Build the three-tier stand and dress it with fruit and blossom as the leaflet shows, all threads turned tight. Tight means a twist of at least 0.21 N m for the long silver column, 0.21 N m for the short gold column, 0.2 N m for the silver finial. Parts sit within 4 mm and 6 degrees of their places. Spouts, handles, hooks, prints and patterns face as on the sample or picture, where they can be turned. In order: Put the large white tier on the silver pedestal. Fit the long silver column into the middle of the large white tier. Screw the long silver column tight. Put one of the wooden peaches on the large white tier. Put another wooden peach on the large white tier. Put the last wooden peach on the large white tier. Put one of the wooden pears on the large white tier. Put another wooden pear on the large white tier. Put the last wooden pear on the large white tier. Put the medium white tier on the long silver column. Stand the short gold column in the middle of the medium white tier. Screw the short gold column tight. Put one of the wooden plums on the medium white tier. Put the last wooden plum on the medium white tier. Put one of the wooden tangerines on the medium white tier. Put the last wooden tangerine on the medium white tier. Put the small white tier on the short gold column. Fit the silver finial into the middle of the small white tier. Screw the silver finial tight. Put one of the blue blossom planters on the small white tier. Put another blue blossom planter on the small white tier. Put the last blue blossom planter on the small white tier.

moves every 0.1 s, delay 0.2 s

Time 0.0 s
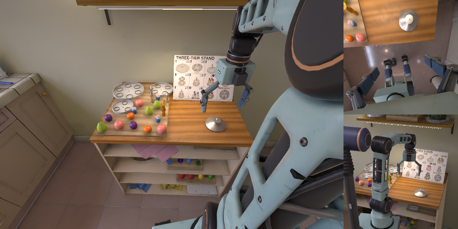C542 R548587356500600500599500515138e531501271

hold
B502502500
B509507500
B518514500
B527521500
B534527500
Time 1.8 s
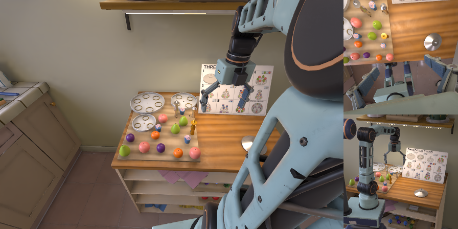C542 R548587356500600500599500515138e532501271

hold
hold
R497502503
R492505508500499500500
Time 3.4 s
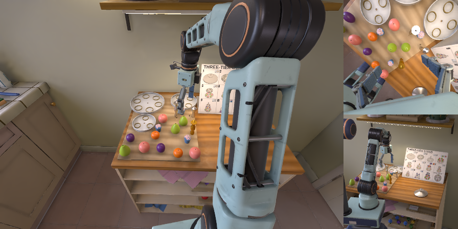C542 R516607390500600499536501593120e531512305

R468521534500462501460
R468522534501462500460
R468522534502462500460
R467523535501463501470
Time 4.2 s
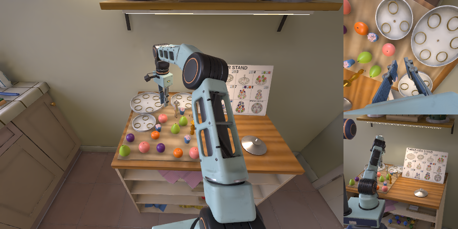C542 R488627420500600499435501576026e522543338

R489519512
R495514506
hold
R500502501
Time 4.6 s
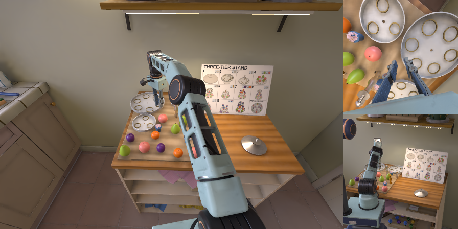C542 R480636427500600499429501570026e512561346

hold
hold
R500501500500500500496
R500503500
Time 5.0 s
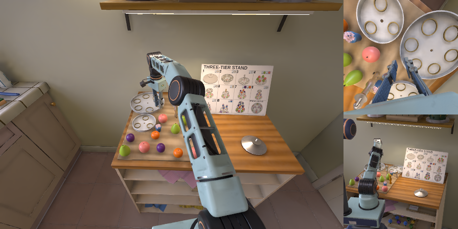C542 R480637428500600500429500570026e512562346

R500504500
R500505500
R500505500
R500506500
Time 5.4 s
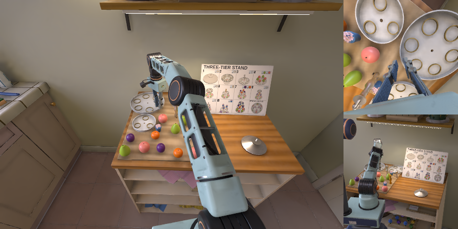C542 R480639428500600500429500570022e512563346

R500505500
R500505500
R500505500
R500506500
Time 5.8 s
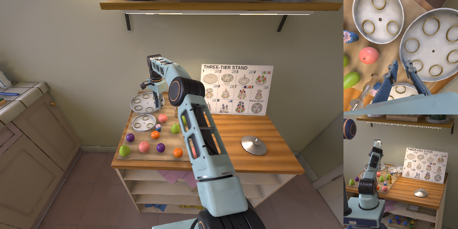C542 R480641428500600500429500570022e512563347

R500506500
R500505500
R500505500
R500505500
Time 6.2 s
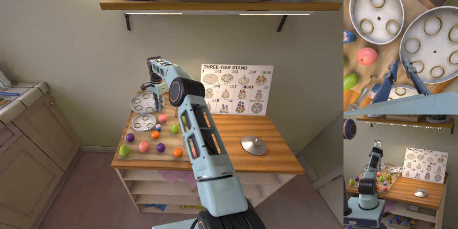C542 R480643428500600500429500570022e512564347

R500506500
R500505500
R500500500
hold
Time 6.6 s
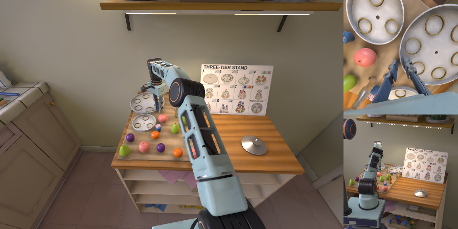C542 R480645428500600500429500570022e512564347

hold
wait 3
R500500500500500500478
hold
R500501500
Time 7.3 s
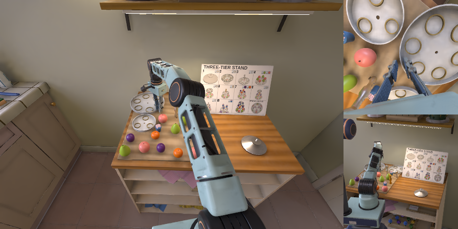C542 R480645428500600500429500570022e512564347

hold
hold
hold
hold
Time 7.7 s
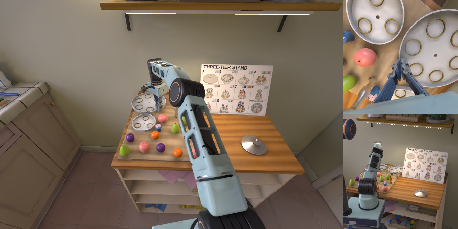C542 R480645428500600500429500570002e512564347

hold
R500496500
R500491500
R500484500
R500478500501500501500
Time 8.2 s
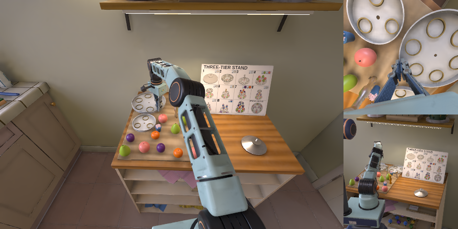C542 R480645428500600500429500570001e512564347

R502469498
R505460494
R510454488501502501500
R515452481501505501500
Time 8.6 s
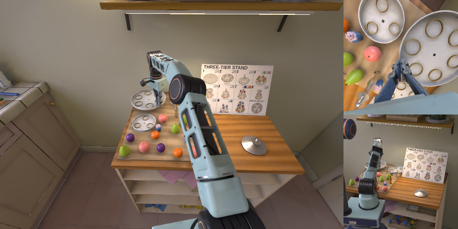C542 R481634427500600500429500570002e513561346

R519455473501509501500
R522460468500513501500
R524466464500516501500
R526472463500518501500
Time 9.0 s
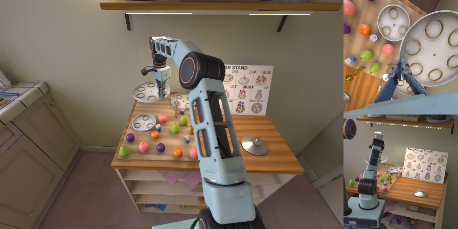C542 R488615417500600501436499577002e520542337

R528478462500519501500
R531483461500519501500
R533489462501518501500
R535494464501518501500
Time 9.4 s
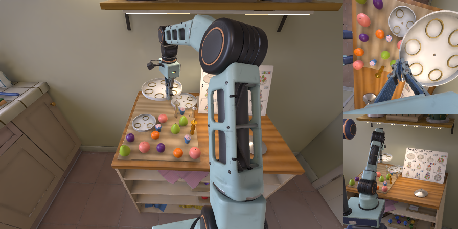C542 R499604401499600502460498591002e528522321

R538499467500518500500
R541503469500518500500
R542507472501518500500
R544510475501518500500
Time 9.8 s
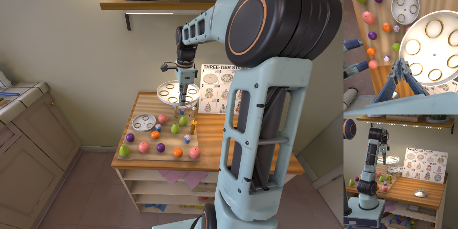C542 R515603386499600503486497599002e533511303

R545513478501518500500
R545515482501518500500
R546519484501519499500
R545522486501518499500
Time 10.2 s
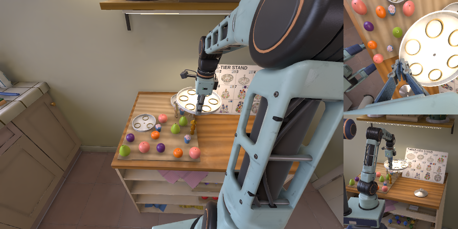C542 R534608375499600504514496599002e535506292

R543528487501516499500
R540532487501514499500
R535533488501510499500
R528530489501506499500
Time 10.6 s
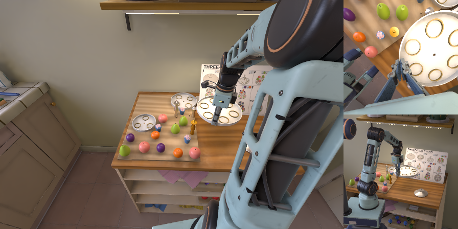C542 R553619369500600504539496592002e539506290

R519522492501503499500
R511513495
R505505498
hold
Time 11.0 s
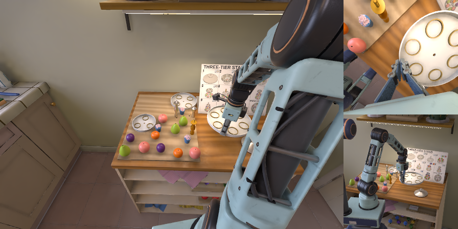C542 R564631365501600504546496588002e543508294

hold
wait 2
R503499497501500499500
R507498493
R513498487
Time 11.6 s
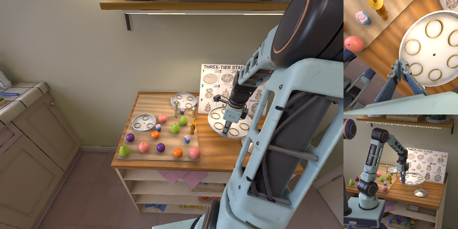C542 R565631365501600504546496589002e544508295

R520498481
R527498473
R532497467
R534498464500501499500
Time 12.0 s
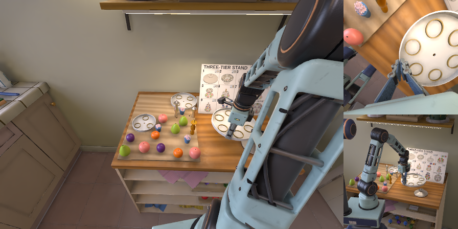C542 R570631359501600505546495589002e545507291

R534498466
R529499471
R523500477
R514503485
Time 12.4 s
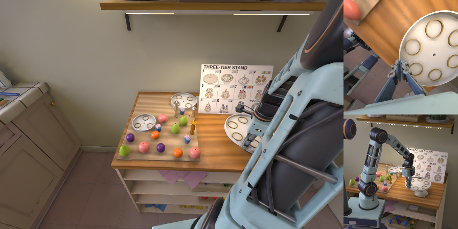C542 R584631345502600505547495588002e546505284

R507505493
R503503498
hold
hold
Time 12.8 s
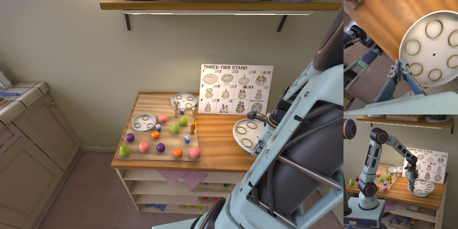C542 R591632338502600504547495588002e547505283

hold
R500500500
R500501500
R500502500
R500503501
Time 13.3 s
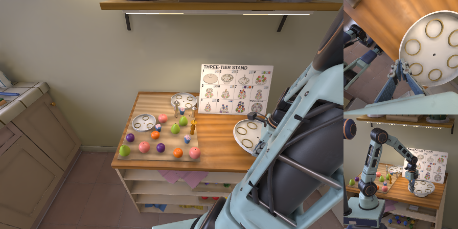C542 R591632338502600504547495588002e548505283

R500504501
R500504500
R500504500
R500505500
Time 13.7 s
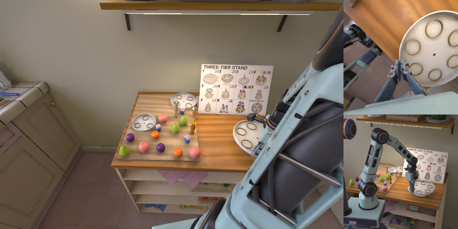C542 R591634338502600504547495588002e549506284

R500505500
R499504500
R500504500
R500504500
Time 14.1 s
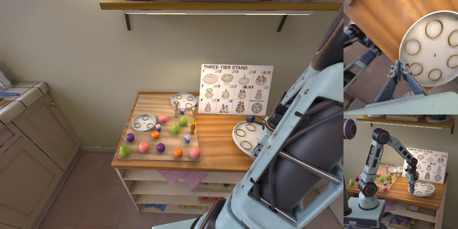C542 R591636338502600504547495588002e550506285

R500504500
R500504500
R500504500
R500498500
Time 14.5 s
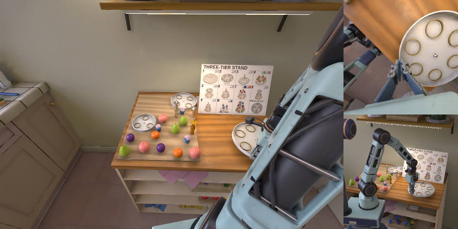C542 R591638338502600504547495588002e550507286

hold
hold
hold
hold
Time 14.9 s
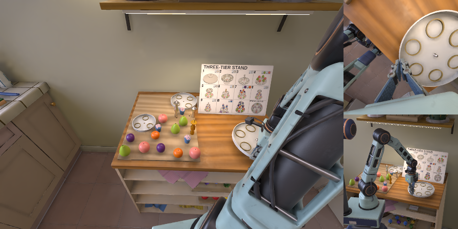C542 R591638338502600504547495588002e550507286

hold
R500498500500500500514
R500497500
hold
hold
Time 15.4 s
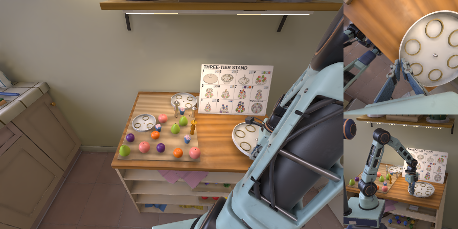C542 R592638338502600504547495588013e550507286

hold
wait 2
R500496500
R500491500
R500485500
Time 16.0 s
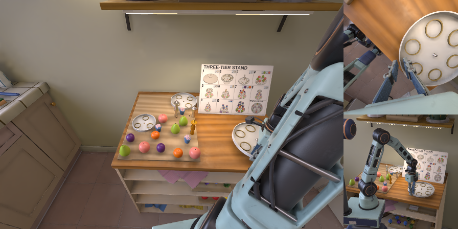C542 R592638338502600504547495588020e550507286

R499481501
R495480505
R489482510500499500500
R479485519500497500500
